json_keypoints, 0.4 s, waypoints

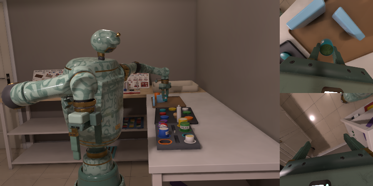R 341 -563 193, 1 -1 -100, -1 100 -1, 110. L 224 773 72, 0 0 -100, 42 91 0, 39. Base. Camera 751 -1143 490, -36 91 -19, 93 36 -4
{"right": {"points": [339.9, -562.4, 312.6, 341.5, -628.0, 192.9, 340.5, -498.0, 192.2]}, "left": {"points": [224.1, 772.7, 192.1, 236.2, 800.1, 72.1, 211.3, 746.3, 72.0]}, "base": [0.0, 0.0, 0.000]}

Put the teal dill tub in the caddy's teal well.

{"right": {"points": [340.2, -562.6, 312.4, 341.8, -628.2, 192.7, 340.9, -498.2, 192.1]}, "left": {"points": [235.4, 747.2, 217.6, 245.3, 769.9, 97.6, 224.6, 725.1, 97.6]}}
